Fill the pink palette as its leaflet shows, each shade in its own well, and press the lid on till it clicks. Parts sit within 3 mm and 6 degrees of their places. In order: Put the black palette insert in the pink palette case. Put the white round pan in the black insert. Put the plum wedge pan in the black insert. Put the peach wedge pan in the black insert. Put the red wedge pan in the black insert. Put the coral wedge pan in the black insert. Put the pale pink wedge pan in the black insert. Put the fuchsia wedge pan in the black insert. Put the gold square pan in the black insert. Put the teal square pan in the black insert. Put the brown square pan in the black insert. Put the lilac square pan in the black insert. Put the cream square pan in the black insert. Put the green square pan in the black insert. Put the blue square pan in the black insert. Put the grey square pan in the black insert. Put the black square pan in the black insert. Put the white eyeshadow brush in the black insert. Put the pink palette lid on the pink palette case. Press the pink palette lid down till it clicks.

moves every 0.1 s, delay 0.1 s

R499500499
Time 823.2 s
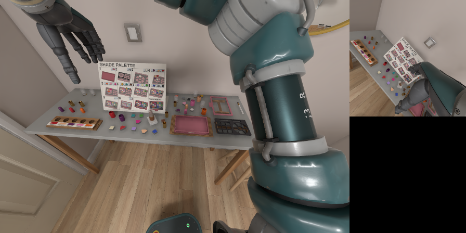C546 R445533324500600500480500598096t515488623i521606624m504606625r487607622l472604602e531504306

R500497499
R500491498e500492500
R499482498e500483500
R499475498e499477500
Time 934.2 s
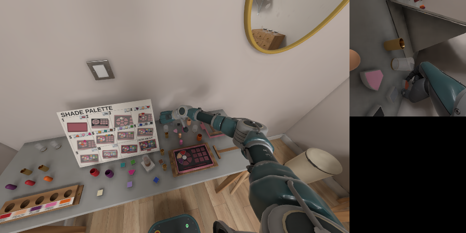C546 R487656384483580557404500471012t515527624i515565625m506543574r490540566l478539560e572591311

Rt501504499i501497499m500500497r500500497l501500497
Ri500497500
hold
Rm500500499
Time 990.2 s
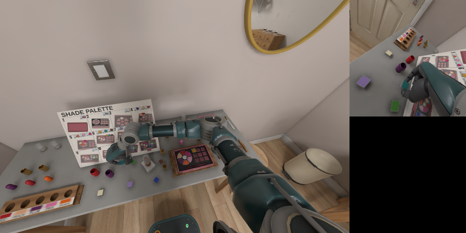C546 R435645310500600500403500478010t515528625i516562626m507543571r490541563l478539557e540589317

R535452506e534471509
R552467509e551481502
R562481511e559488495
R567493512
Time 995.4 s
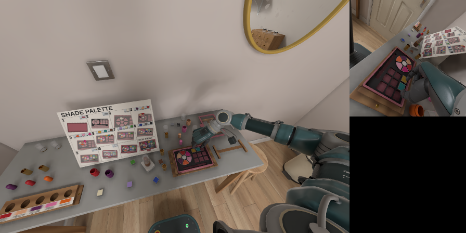C546 R536646329500600500403500478016t515525625i515569626m506543574r490540566l479539559e613572283

R477487492
R462487488500498500500
R451491483500498500500
R442495480500497500500e476511527
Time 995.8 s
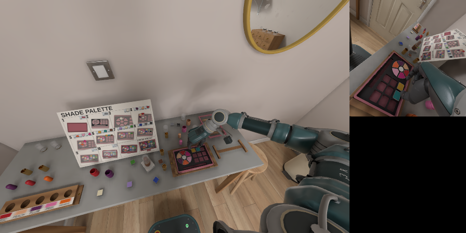C546 R528642327500600500403500476020t515522625i515571626m506543574r490540566l479539559e610573286

R438498480500496500500e471511531
R439502480500496500500
R444505481500497500500
R453510484500498500500
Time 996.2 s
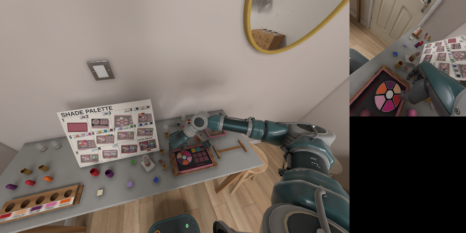C546 R504642320500600500404500471020t515522625i515571626m506543574r490540566l479539559e599578298

R462514487500498500500
R475518491
R486517495
R495512497
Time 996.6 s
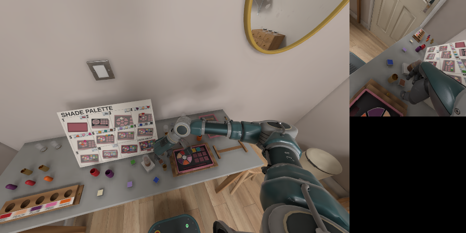C546 R488647315501600500405501469020t515522625i515571626m506543574r490540566l479539559e587585305

hold
hold
hold
R498501499
R497502499
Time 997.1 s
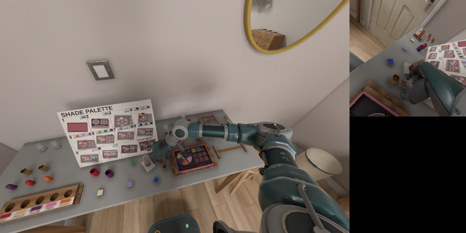C546 R487650314500600500405500469020t515522625i515571626m506543574r490540566l479539559e586587305

R496504498500499501500
R495504498
R496504498
R498504498
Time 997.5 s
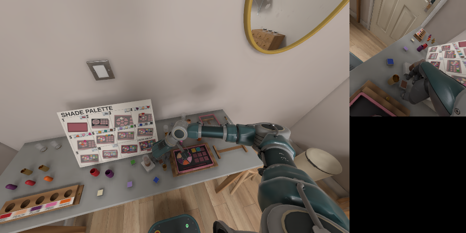C546 R486651314500600500405500468020t515522625i515571626m506543574r490540566l479539559e585588305

R499505499
R499505499
R499505499
R500505499
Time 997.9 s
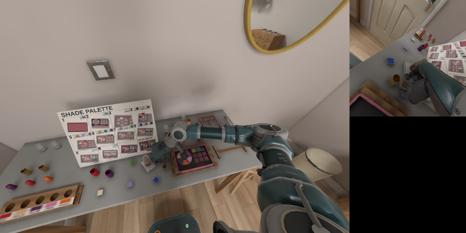C546 R485653314499600500405499468020t515522625i515571626m506543574r490540566l479539559e585589305

R500505499
R499505499
R499500499
hold
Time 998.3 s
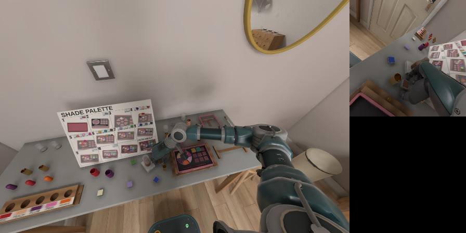C546 R485655314500600500405500468021t515522625i515571626m506543574r490540566l479539559e584590305

hold
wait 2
Rt500501499
Rt500504500i500498500
R499499498t500507500i500494500
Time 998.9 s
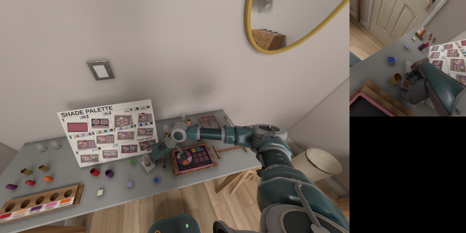C546 R485655314500600500405500468020t515522624i515571626m506543574r490540566l479539559e584590305

R498499497t500505500
Rt500505500i500494500
R498500498t500505500i500494500
R498500499i500494500
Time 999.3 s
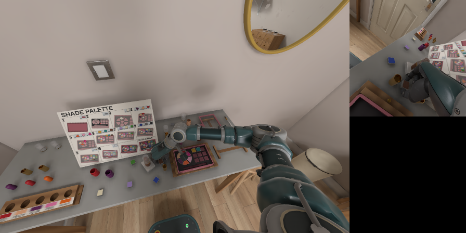C546 R485655314500600500405500468011t515528625i515565626m506543574r490540566l479539559e584590305

Rt500501499i500497499
Rt500502499i500496499m500500499r500500499l500500499
R499500499t500503499m500500498r500500498l500500498
Ri500498499m500500497
Rr500501498
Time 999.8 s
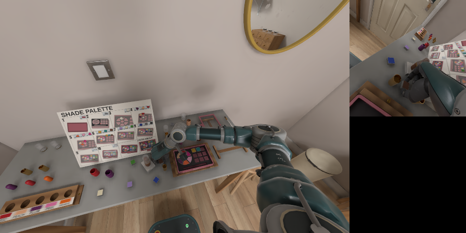C546 R485655314500600500405500468010t515528625i515563626m506543572r490540564l479539558e584590305

hold
hold
R503487499
R509475501
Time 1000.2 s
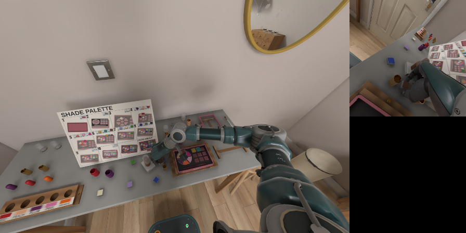C546 R485655314500600500405500468010t515529625i515564625m506543571r490541563l479539557e584590305

R524470506501502500500
R539474511500504500500
R552481515500506499500
R557488517500507499500
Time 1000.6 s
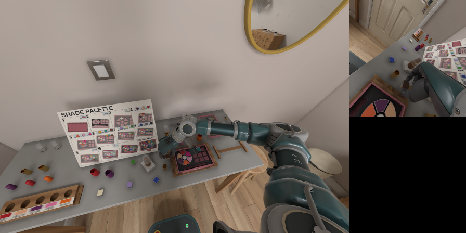C546 R499643318500600501404500473010t515529625i515564625m506543571r490541563l479539557e597581299

R560495517500507500500e538479468
R560499517500507500500e533480468
R558502517500507499500e528481470
R553503516500507499500
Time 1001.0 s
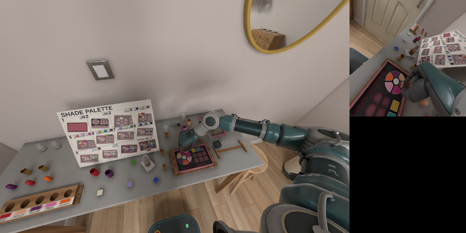C546 R521642324499600501402500481010t515529625i515564625m506543571r490541563l479539557e608575289

R546504514500506500500
R539506511500504500500
R528509508500502499500
R518511505500501499500
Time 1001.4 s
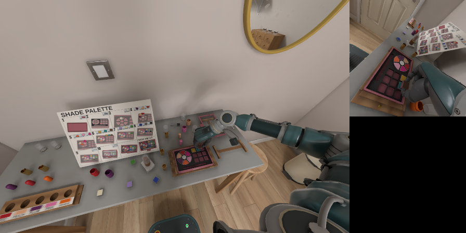C546 R539644330499600501401500488010t515529625i515564625m506543571r490541563l479539557e615570280

R508508502
hold
hold
hold
hold
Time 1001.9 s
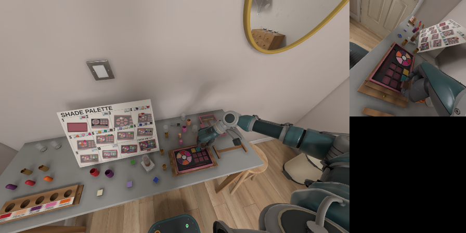C546 R543647331500600500401500489010t515529625i515564625m506543571r490541563l479539557e616570279

R500500499
R500502498
R500504498
R500504498
hold
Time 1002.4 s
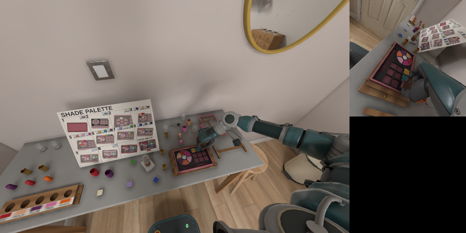C546 R543648331500600500401500489010t515529625i515564625m506543571r490541563l479539557e615571279

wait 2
Rt499502500m500500499
Rt500501500i500499500m500500499
Rt500499500i500501500m500500501
Rt500499500i500502500m500500501
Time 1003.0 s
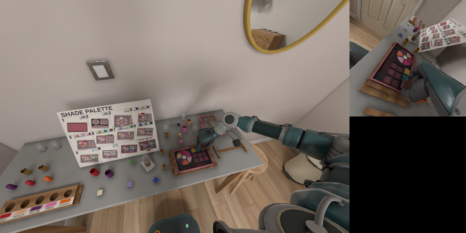C546 R543648331500600500401500489010t515529625i515564625m506543571r490541563l479539557e615571279

Rt500498500i500502500
Rt500497500i500503500
Ri500503500r500500501l500500501
Rm500500501r500500502
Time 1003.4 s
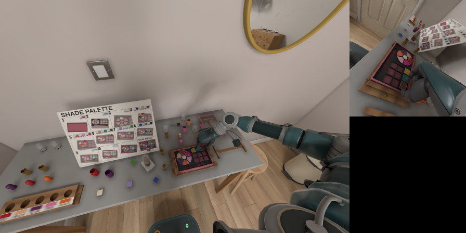C546 R543648331500600500401500489013t515527625i515566625m506543572r490541563l479539557e615571278

Rm500500502l500500502
hold
R499499499r500499501
R499497499m500500501
R499494499
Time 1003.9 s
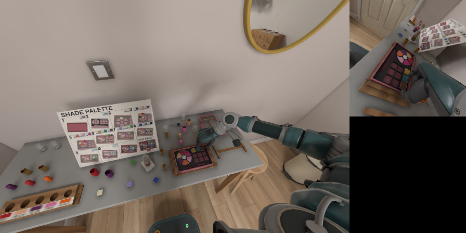C546 R543648331500600500401500489016t515525625i515568625m506543574r491540566l479539559e615571278

R499492499
R499492499
R499494499
hold
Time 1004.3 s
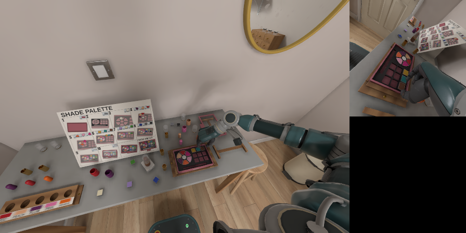C546 R543645331500600500401500489016t515525625i515568625m506543574r491540566l479539559e616570278

hold
R498499497
R489493491500499500500t500497500i500503500
R478487482
R463486471500499500500
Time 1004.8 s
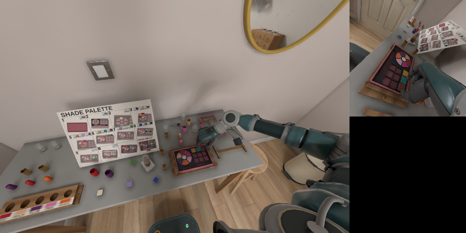C546 R540643329500600500401500488018t515524625i515570625m506543574r491540566l479539559e616569278

R453491463500498500500
R445496457500497500500
R441498456500497500500e484513522
R439499457499497500500e477516529
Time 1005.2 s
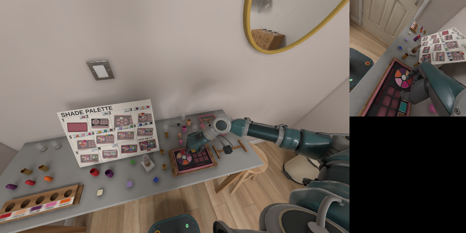C546 R524640317500600501401501486020t515522625i515571626m506543574r491540566l479539559e614572281

R437499460500497500500
R435500464500496500500
R433500467500496501500
R432500472499497501500
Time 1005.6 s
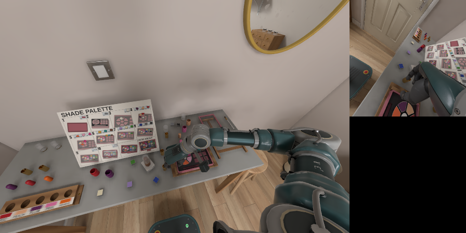C546 R499640301501600501402501481020t515522625i515571626m506543574r491540566l479539559e601581295

R431500476500497500500
R432501481500497500500
R434504484
R443510487500499501500e442516511
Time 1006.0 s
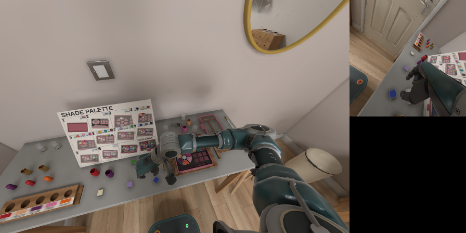C546 R471641292501600500403501477020t515522625i515571626m506543574r491540566l479539559e575593309

R454516489500499501500
R471520493
R485521495
R495514498501499500500
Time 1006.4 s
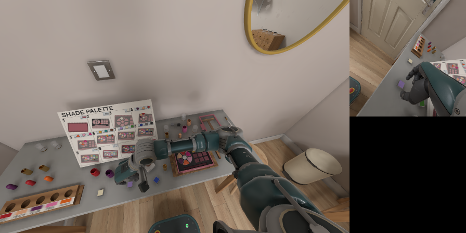C546 R452647287500600500403500475020t515522625i515571626m506543574r491540566l479539559e555600311

R498506499
hold
hold
hold
R499502499500501500500
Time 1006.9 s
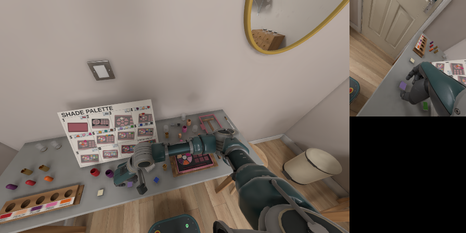C546 R451650287500600500403500474020t515522625i515571626m506543574r491540566l479539559e554601310

R498504499500502500500
R497506499499503500500
R497506499
R498505500
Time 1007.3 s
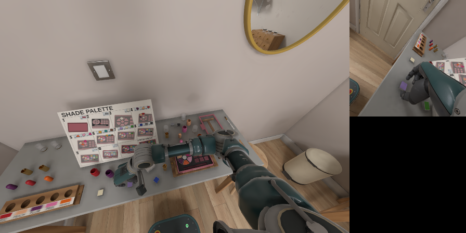C546 R450652287500600499403500477020t515522625i515571626m506543574r491540566l479539559e553603310

R499505499
R500505499
R500505499
R500505499
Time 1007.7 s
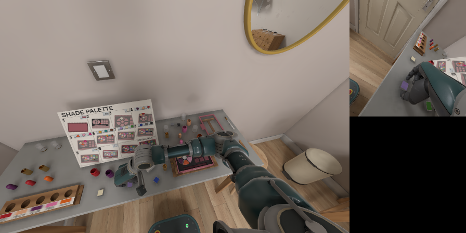C546 R450654287500600499403500477020t515522625i515571626m506543574r491540566l479539559e553604309

R499505499
R499505499
R500500499
R500500499
Rt500501500
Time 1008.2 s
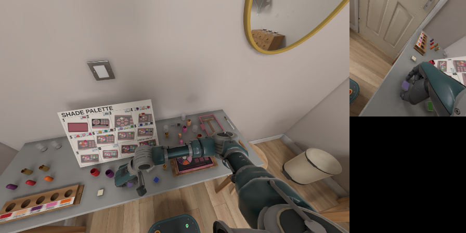C546 R450655287500600500403500477021t515522625i515571626m506543574r491540566l479539559e553604309

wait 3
Rt500504500i499498500
Rt500507500i499495500
Ri500495500
R499500499t500506500i500494500
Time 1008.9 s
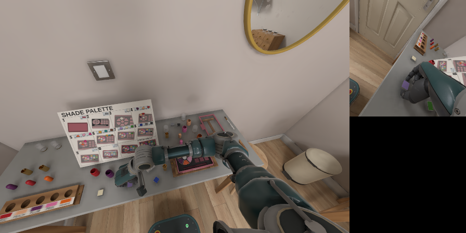C546 R450655287500600499403500477015t515526625i515569626m506543574r491540566l479539559e553604309

Rt500506500i500494500
Rt500505500i500494500
Rt500502499i500498499
Rt500504499i501496499m500500499r500500499l500500499
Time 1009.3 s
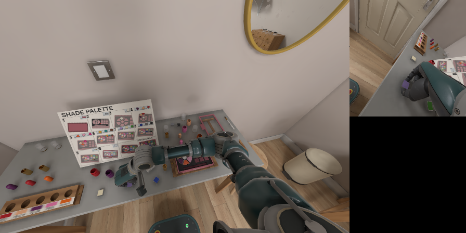C546 R450655287500600499403500477009t515530625i515564626m506543574r491540566l479539559e553604309

Rm500500498r500501498l500500498
Rt500504499m500500497
Ri500497499m500500497r499501498
hold
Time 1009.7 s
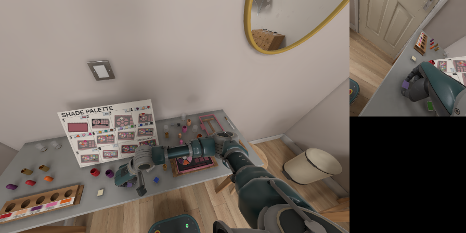C546 R450655287500600499403500477009t515530625i516564626m506544572r491541564l478539558e553604309

hold
hold
R501486499
R504472501
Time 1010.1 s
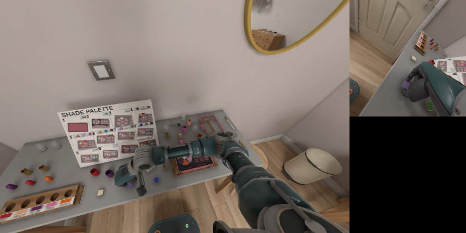C546 R450654287500600499403500477009t515530625i515564626m506544571r490541563l478539557e554604309

R518464507
R534466513
R550474520
R557484523501500500500
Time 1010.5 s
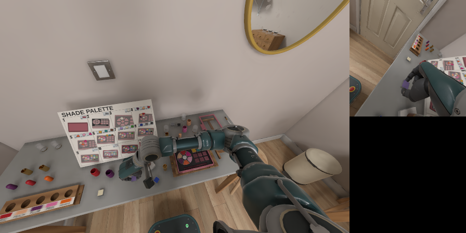C546 R460641291500600500403500477009t515530625i515564626m506544571r490541563l478539557e561598311

R561493525
R561497525500500500500
R561499526
R562501526
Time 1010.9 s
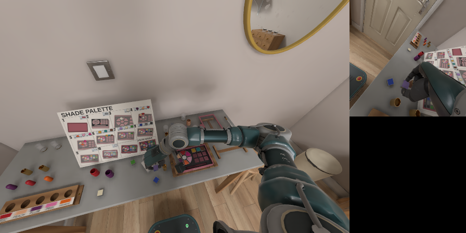C546 R484638302499600500403499477009t515530625i515564626m506544571r490541563l478539557e586588305

R562501526e548473467
R561501526e541474467
R558503525501501500500e533478468
R555506524e526483471
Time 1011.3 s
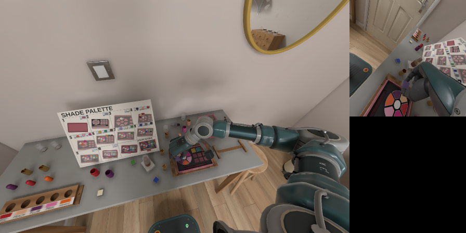C546 R513639314499600500402499478009t515530625i515564626m506544571r490541563l478539557e608576288

R548510520
R538513516
R525516510
R514517506
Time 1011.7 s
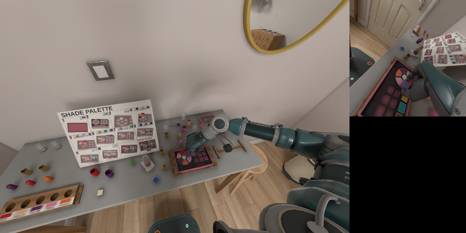C546 R529644320499600500402499478009t515530625i515564626m506544571r490541563l478539557e614573281

R506512502
hold
hold
hold
R499500499
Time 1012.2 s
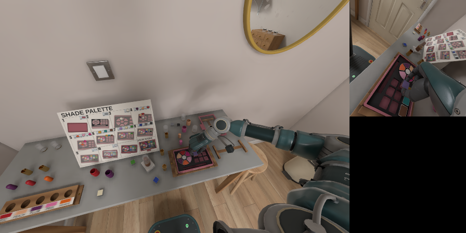C546 R531647321499600500402499478009t515530625i515564626m506544571r490541563l478539557e614573281

R500503499
R500505499
R500504499
R499503499
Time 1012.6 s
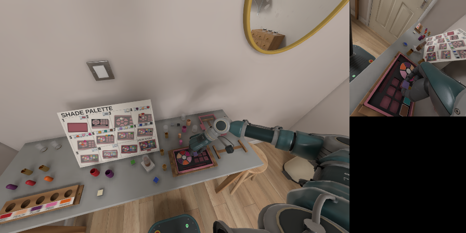C546 R531649321499600500402499478009t515530625i515564626m506544571r490541563l478539557e614574281

hold
hold
hold
Rt501502500i500498500
Rt500501500i500499500
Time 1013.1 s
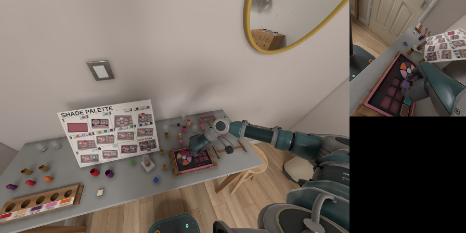C546 R531649321499600500402499478009t515530625i515564626m506544571r490541563l478539557e613574281

Rt500499500i500501500
Rt500498500i500502500
Rt500497500i500503500
Rt500497500i500503500
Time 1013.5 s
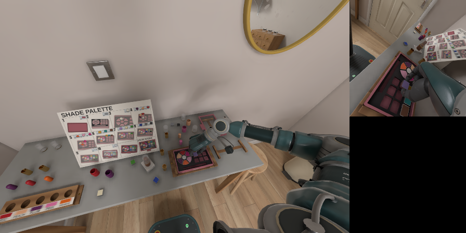C546 R531649321499600500402499478012t515528625i515565626m506544571r490541563l478539557e613574281

Rt500497500m500500501r500500501l500500501
Rm500500502r500500502
Rl501500502
Rm500500502
Rm500500502r500499501
hold
R499499499t500500499
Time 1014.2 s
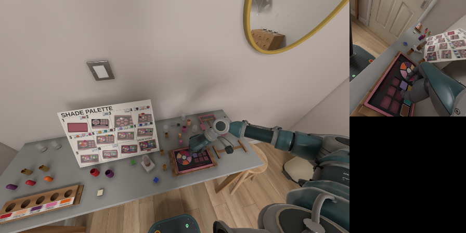C546 R531649321499600500402499478016t515525625i515568626m506543574r490540566l479539559e613574281

R499496499
R499494499
R500492499
R500493499
R499495499
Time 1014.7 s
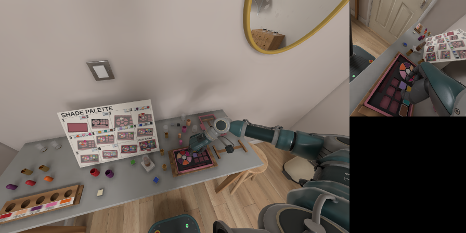C546 R531647321499600500402499478016t515525624i515568626m506543574r490540566l479539559e614573281

hold
hold
hold
R494491491t500497500i500503499
R487484481500501500500
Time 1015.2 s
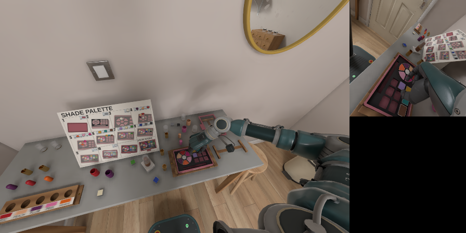C546 R531646321499600500402499478016t515525624i515568626m506543574r490540566l479539559e614573280

R476485467i500503500
R465493458
R453498457
R444499463e477519527
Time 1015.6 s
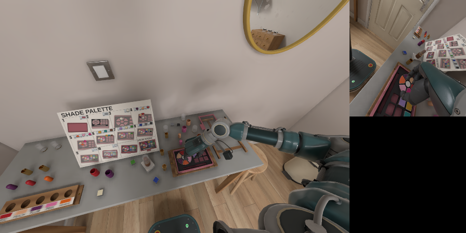C546 R520641308499600501402499479021t515522624i515572626m506543574r490540566l479539559e613574282

R438499470
R435499475500501500500
R434500478
R434500481
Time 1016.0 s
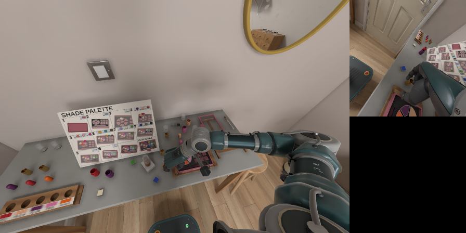C546 R498641298500600501402500479021t515522624i515572626m506543574r490540566l479539559e601583294

R434499483500501500500
R433499483
R433499483e431521521
R433500483e430516516
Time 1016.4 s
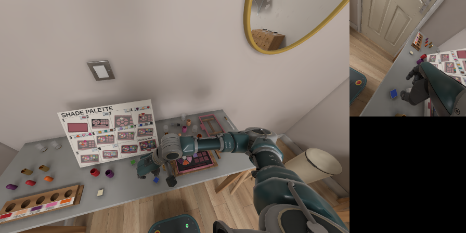C546 R468641290500600500402500481021t515522624i515572626m506543574r490540566l479539559e568598309

R434500483
R434501483500501500500
R436503484
R440506485
